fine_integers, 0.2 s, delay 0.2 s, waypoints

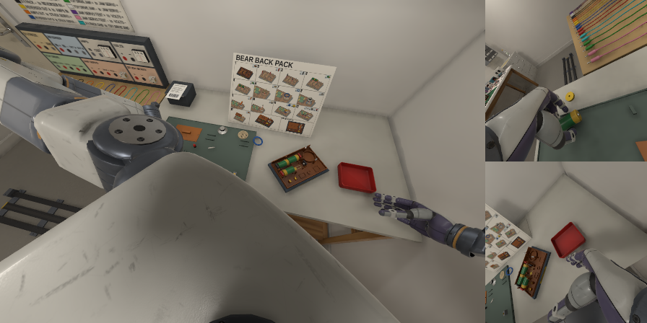R 489 -140 146, -35 84 -41, 80 4 -61, 96, tips 15 -12 123, 21 106 124, 4 106 125, -13 107 122, -28 104 102. L 60 628 30, -1 -1 -100, 78 -63 0, 22, tips 15 -21 124, 15 -73 125, 6 -44 74, -10 -40 66, -21 -39 59. Base. Head 47 60. Camera 95 49 633, 33 36 -87, 74 -68 0
48851,-14037,14594,-16278,-11648,-2905,9600,1499,-1206,12306,2108,10568,12423,397,10635,12531,-1252,10672,12161,-2813,10439,10220,6001,62797,2983,28310,13462,-262,2199,1487,-2117,12383,1538,-7261,12516,643,-4370,7427,-996,-4015,6582,-2109,-3942,5934,0,0,0,8264,10553

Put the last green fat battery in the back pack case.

48785,-14097,14600,-16288,-11701,-2935,9600,1492,-1200,12307,2112,10562,12425,393,10631,12533,-1256,10666,12164,-2815,10434,10224,6048,62799,2958,28312,13458,-254,1644,1487,-2517,12383,1538,-6861,12516,637,-4377,7405,-999,-4013,6493,-2165,-3946,5858,17,-5,11,8259,10552
